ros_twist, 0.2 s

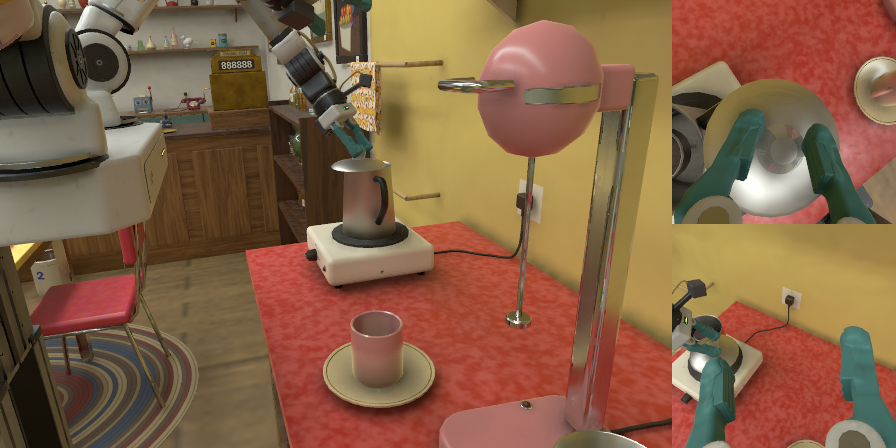R 431 -69 1384, 83 44 -35, 54 -79 29, 72. L 520 145 1159, 42 -44 -79, -72 -70 0, 27. Camera 240 -761 1326, 23 92 -32, 97 -26 -5

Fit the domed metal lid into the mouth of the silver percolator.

right_twist: {linear: {x: 0.000, y: 0.000, z: 0.000}, angular: {x: 0.00, y: 0.00, z: 0.00}}
right_gripper: {position: 0.072}
left_twist: {linear: {x: 0.089, y: 0.180, z: 0.034}, angular: {x: -0.01, y: 0.02, z: 0.65}}
left_gripper: {position: 0.000}
